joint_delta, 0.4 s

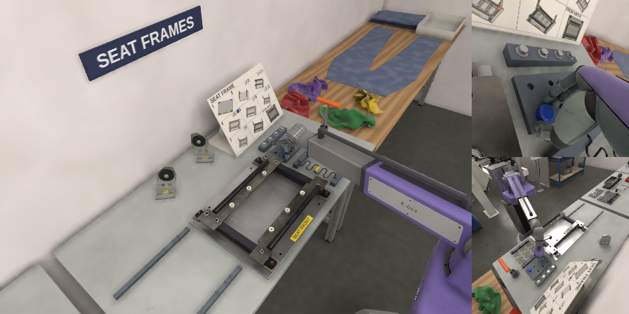R joints 20 79 220 -24 -49 43, 779 -308 30, 0 1 -100, 63 -78 -1, 31, tips 16 24 122, 23 70 123, 6 70 123, -9 31 78, -19 32 71. Torso joints 716. Base. Camera 271 643 999, 48 -56 -68, -79 -62 -4

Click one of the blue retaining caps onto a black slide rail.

R500500500500500500490t499505500i500494500m500494500r500500499l501500500 B500500500
